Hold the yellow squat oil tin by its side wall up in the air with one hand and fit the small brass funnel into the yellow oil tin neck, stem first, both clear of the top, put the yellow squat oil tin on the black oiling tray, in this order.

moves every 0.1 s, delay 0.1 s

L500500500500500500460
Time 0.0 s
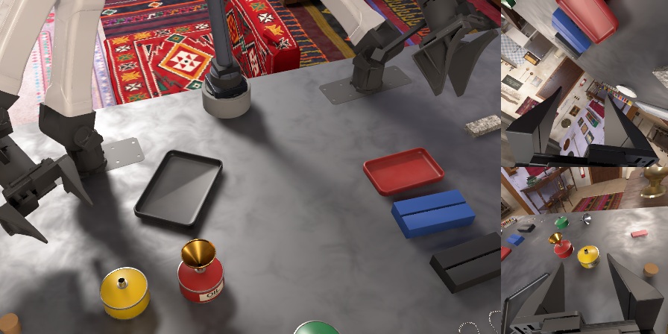C546 R438648367569540440433504426075 L587647430530550419570547554075

R501500501498498502500 L499500497500501501460
R503500501494496506500 L497499491500503503460
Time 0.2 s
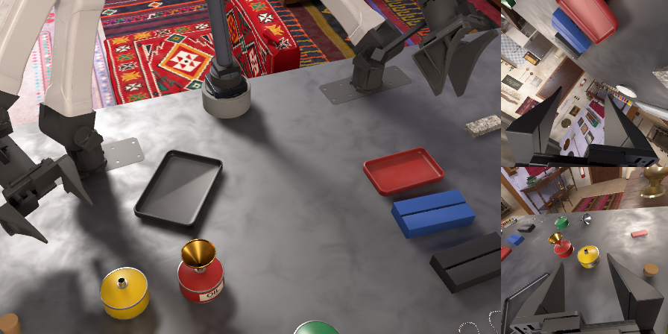C546 R438648367569540440434503425075 L587647430529551419570547554053

R505499503490492511500 L492497484500505505467
R508499505486489515500 L487494476501508506500
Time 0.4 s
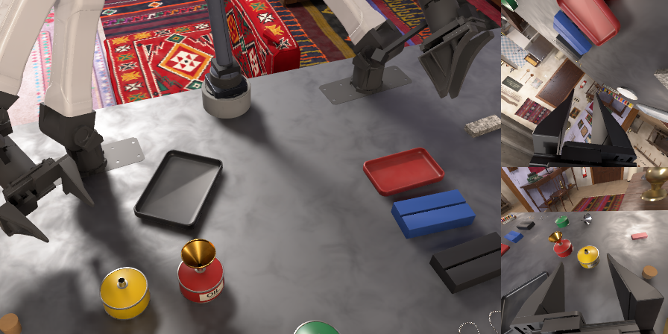C546 R439648367569541441437494422075 L586647428525552418570549552024

R510500506482486518500 L483493470502510508500
R512500507479484521500 L479493463502511509500
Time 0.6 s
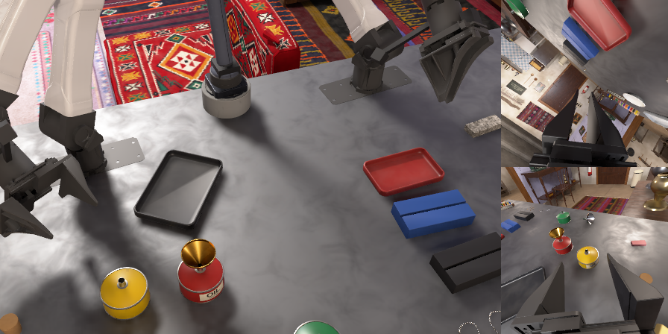C546 R441648368570542442445479419075 L582646422516554418571551548020

R512500507477483523500 L476494459503512510500
R511500508477482523500 L474492457504512510500
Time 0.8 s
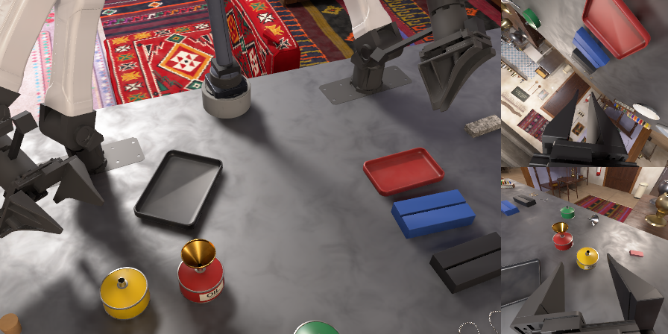C546 R443648369570544444459460418075 L578645415506557418571555544020

R510501508477481523500 L472492457505511509500
R509501507476481523500 L470494458506511509500
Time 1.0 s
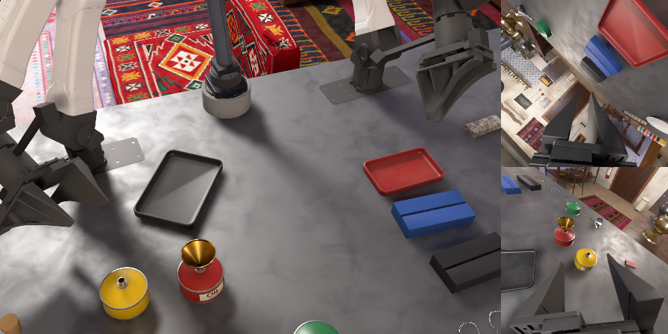C546 R445648371570546445476443421075 L572643408496560420571558540020

R508501507475481522500 L468496458507510508500
R506500506475481522500 L466495459506510507500
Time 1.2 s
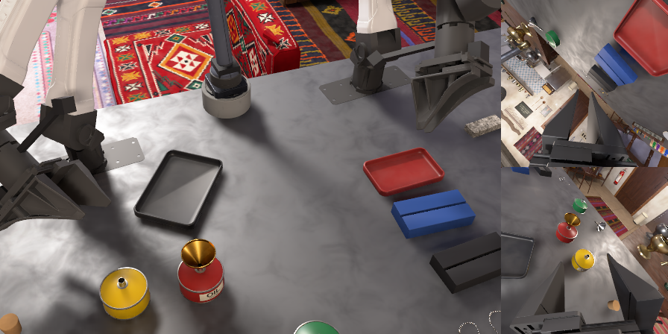C546 R447648372570548446494429429075 L566643400487563424571560538020

R504501504475481522500 L464496461506509507500
R503502502475481523500 L462498463506509506500
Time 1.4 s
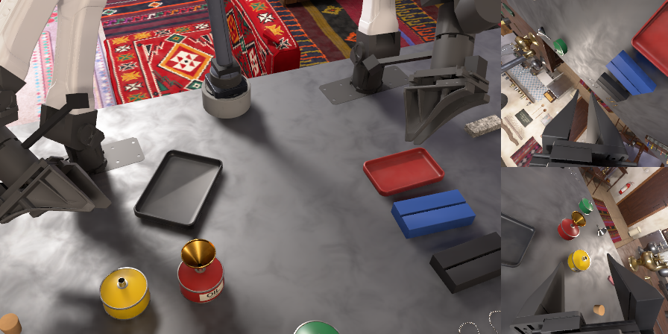C546 R448648373569549447513419442075 L560642393480565427571561535020

R502503501474480523500 L460500465507509506500
R501503500474480522500 L458501468507508505500
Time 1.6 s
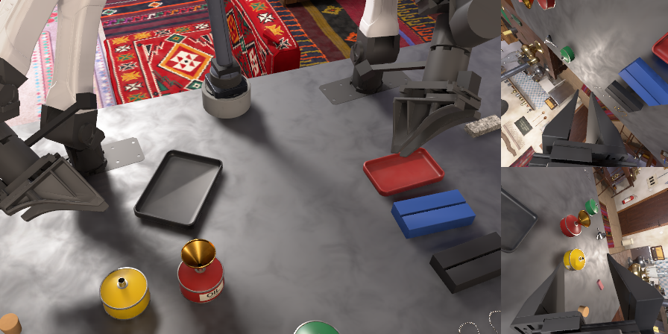C546 R448648373569551448531415458075 L552641386473567431571562533020

R500504498474480521500 L455502470507508505500
R499506497474481521500 L454504474507508504500
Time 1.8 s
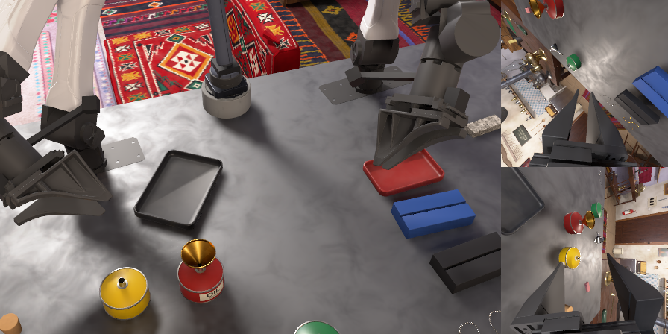C546 R448649373569551448547415478075 L544641380468569435570563532020

R498507496474481521500 L452506477508508504500
R497508495474480521500 L451507479508507504500
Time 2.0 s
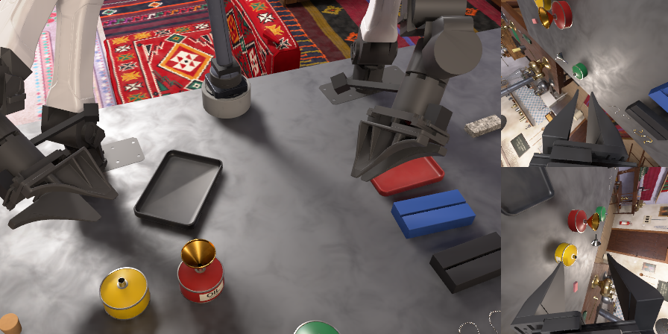C546 R448650373568552448560420498075 L535642376463571440571563531020

R497511493474480521500 L451507482507507503500
R498513491474480520500 L451508485507507503500
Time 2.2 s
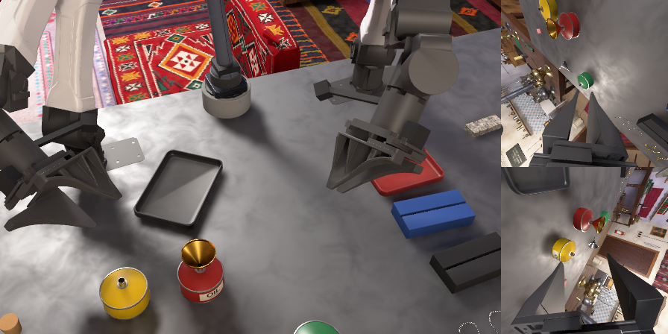C546 R448652372568553449569430519075 L526643372458573445571564530020

R498515489474480520500 L450510488507507502500
R497517487474480520500 L449512490508507502500
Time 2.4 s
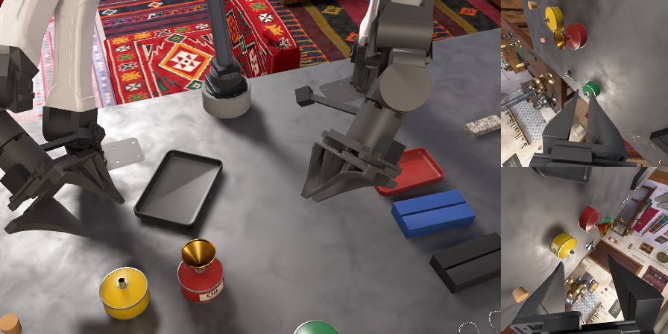C546 R448654370568553449573444539075 L516645369455574450571563529020

R497519486474481520500 L450513493507506502500
R497521486474481520500 L453512496507506501500
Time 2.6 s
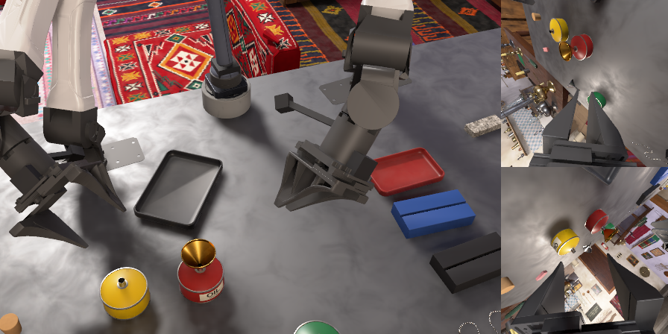C546 R447658367567553449573462556075 L507647368452576455572563529020

R498520486476482518500 L459511499506505501500
R499519487478484516500 L466510501505504501500
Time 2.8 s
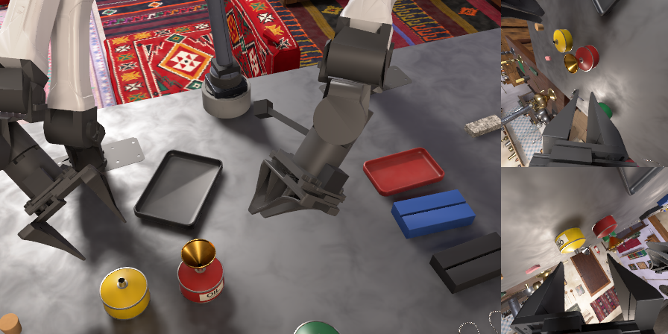C546 R447662365567553448569480570075 L499649367450577460573562528020

R499515489483488512500 L475508502504503501500
R500511492488492509500 L482505501503502500500
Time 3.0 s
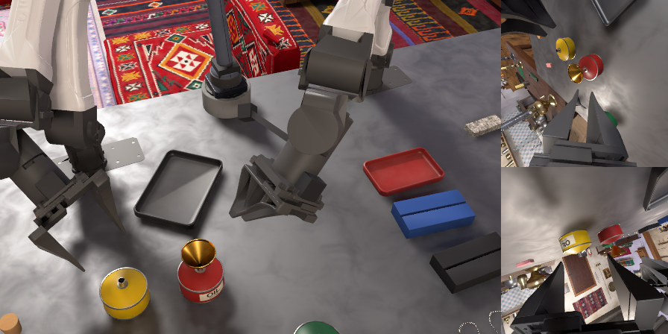C546 R447665363567553448564494577075 L494650368449577462573562528020

R500506495492495506500 L489503501
L495502501502500500500
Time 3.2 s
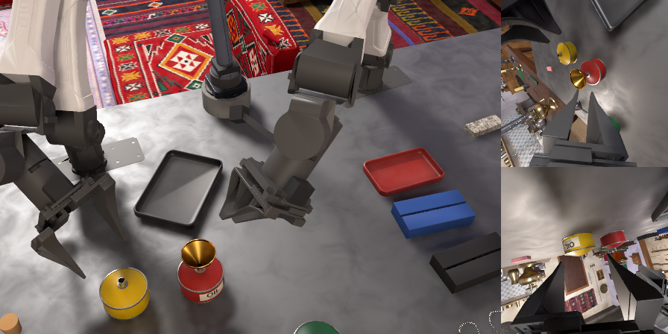C546 R447666362567553448561501579075 L491651368449578464574562528020

R499502499 L498502501
L499501501501500500500
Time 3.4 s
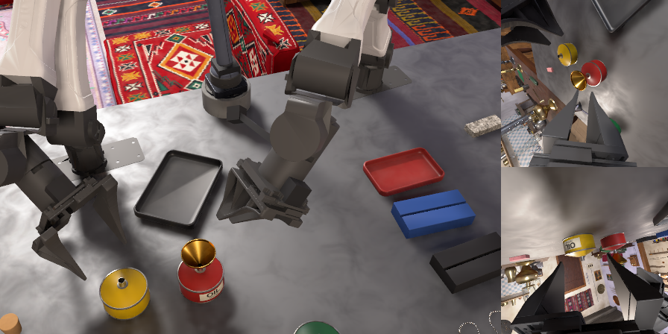C546 R447666362567553448560502580075 L491651368449578464574562528020

hold
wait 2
R503504494 L497508497503500500500
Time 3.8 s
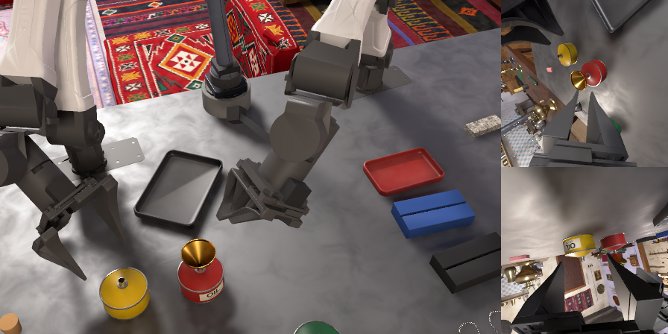C546 R447666362567553448561502580075 L491651368449578464574562528020

R506509489499501502500 L495515494505500500500
R509512484 L492521492507500500500
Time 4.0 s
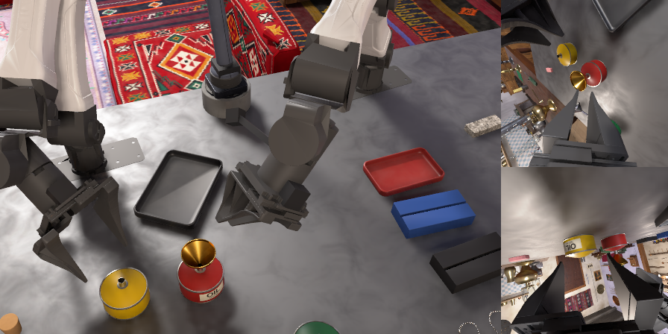C546 R448668360566553447560503580075 L490653366449579466574561530020

R511513482499501503500 L490522491507500500500
R513510483 L489522489
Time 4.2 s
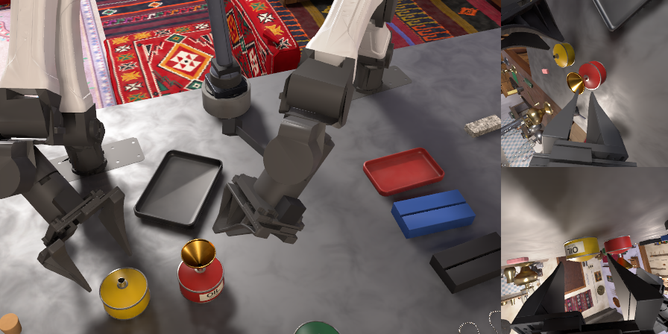C546 R450670357565554447561505579075 L488657365449580469574559532020

R513506485 L489519490
R512503488 L490516492501500500500
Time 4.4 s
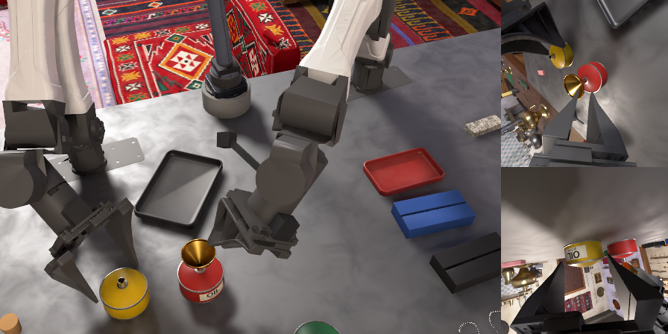C546 R452671354565554447561505579075 L486661362449581470574559533020

R510502491499501500500 L492513495
L495509497
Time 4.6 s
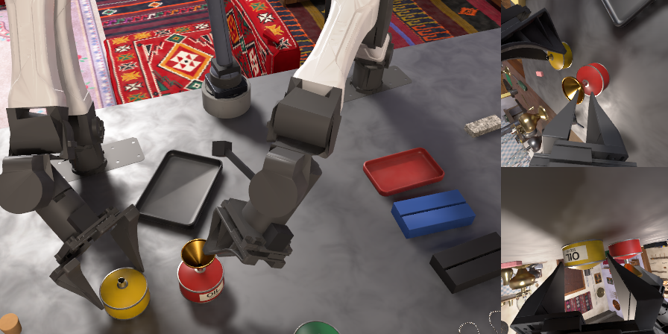C546 R454672353565554446561506579075 L485663362449581471574558533020

hold
R500500499 L498502498500499500500
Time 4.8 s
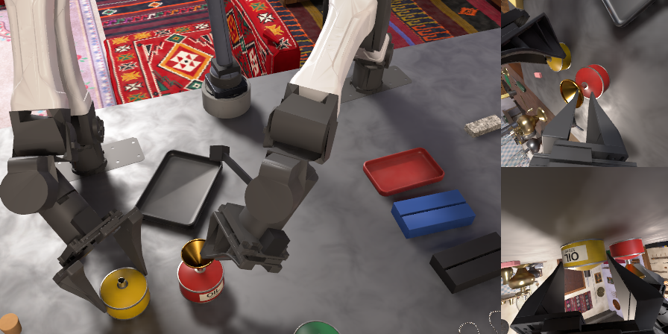C546 R455672352565554446561506579075 L484664361449581471574558533020

R500500499
hold
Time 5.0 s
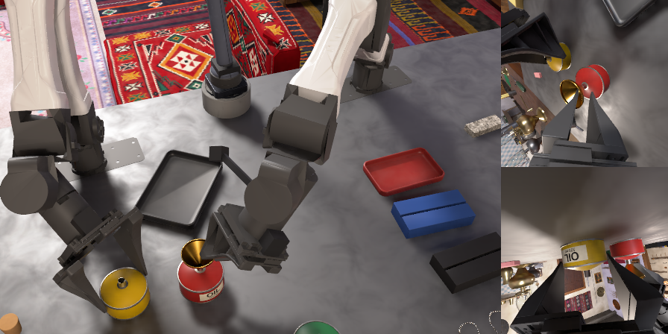C546 R455672352565554446561506579075 L484664361449581471574558533020

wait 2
R500500499500500500488 L500501499500499500480
hold
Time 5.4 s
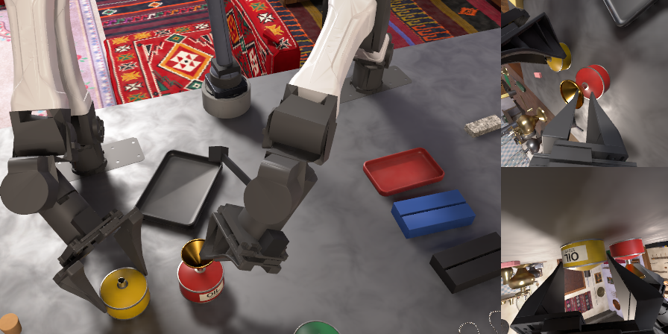C546 R455672352565554446561506579073 L484664361449581471574558533020

hold
hold
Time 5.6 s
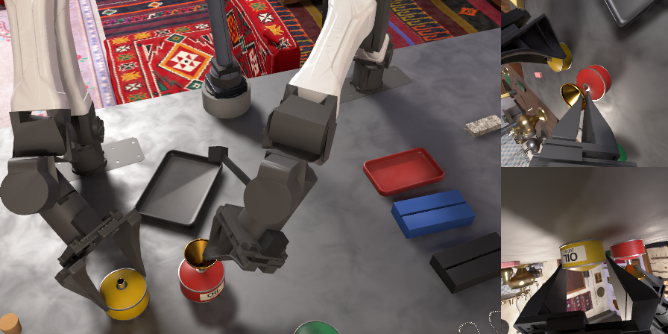C546 R455672352565554446561506579069 L484664361449581470574559533005

R500495500500500500492 L501498500501500499500
R500488501 L503491500
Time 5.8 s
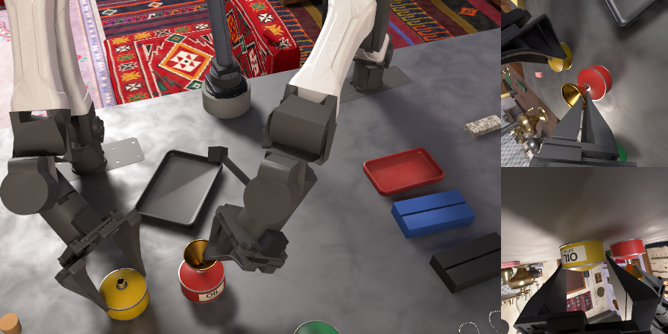C546 R455672352565554446561506579069 L484664361449581470574559533005

R503477504500499500500 L503483500501500498500
R508467507501497500500 L502477500
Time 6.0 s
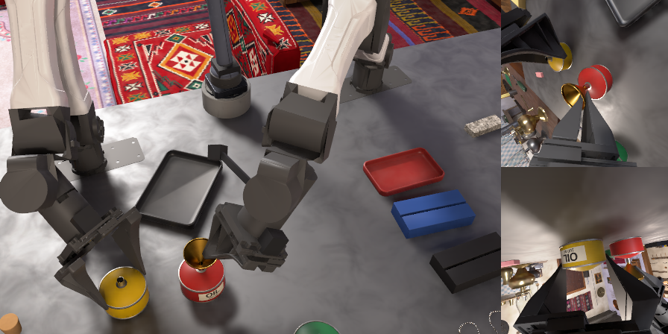C546 R455669352565554446561506579069 L484661361449581471574559533005

R516461512501494500500 L505470500500501500500
R525458519500490500500 L508463503500502503500
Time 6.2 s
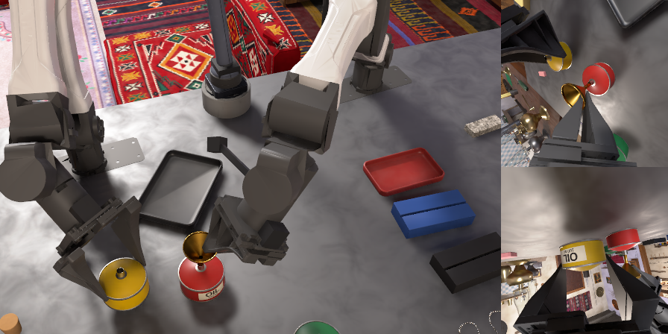C546 R457663354566554448559505581069 L485656361450581471574558534005

R532465526500487500500 L516463508500504507500
R536479530500485500500 L527471517500507511500
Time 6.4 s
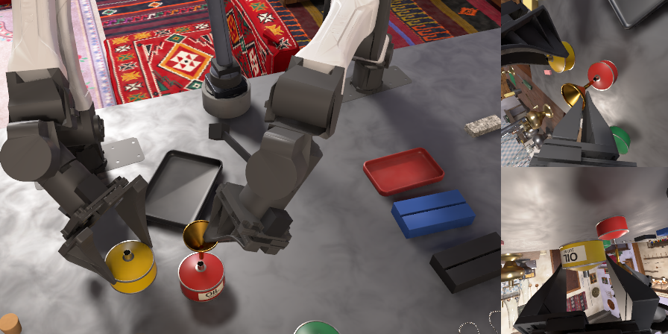C546 R462655357570554453553506585069 L487649361447580471573560532005

R539491532500484500500 L537478524499509515500
R543497534500483499500 L543480530498511518500
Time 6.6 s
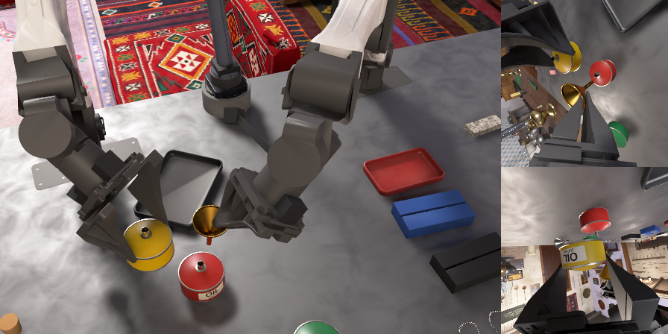C546 R470652363574554461544505590069 L492645364441576474570565530005

R547498535500482499500 L545480534499511520500
R545498533500483499500 L534478534499510519500
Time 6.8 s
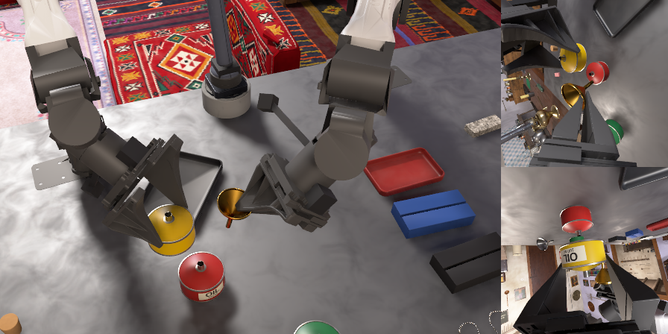C546 R478651370579554470533505594069 L501642370430568478564573524005

R538498528500486500500 L518479530499509516500
R529499520500490500500 L501484521500506510500
